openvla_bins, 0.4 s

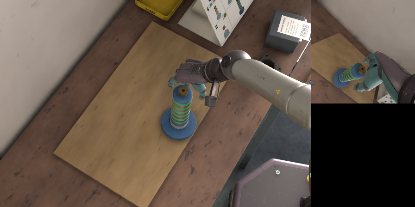R 89 -36 1367, -1 42 91, -92 -36 16, 55, tips 15 -1 124, 15 94 125, 6 43 74, -10 41 65, -21 39 59. Camera 1500, 1 -42 -91

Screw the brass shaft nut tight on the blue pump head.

128 128 128 128 128 128 144 128 128 128 128 128 128 128 128 128 128 128 128 128 128 128
